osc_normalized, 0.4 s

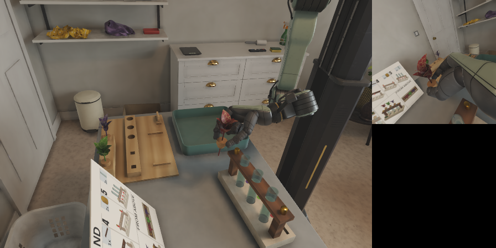R 369 396 236, 57 62 -54, 76 -64 7, 14, tips 20 33 148, 20 79 150, 8 54 76, -13 52 67. Base. Camera 459 975 671, 4 -83 -56, -100 -7 3

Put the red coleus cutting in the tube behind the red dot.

[-0.462, 0.340, 0.070, 0.028, 0.054, 0.077, 1.00, -0.005, 0.000, -0.001, 0.000, -0.004, -0.001, 0.000, -0.002, 0.021, 0.000, -0.007, 0.019, 0.000, 0.000, 0.000]
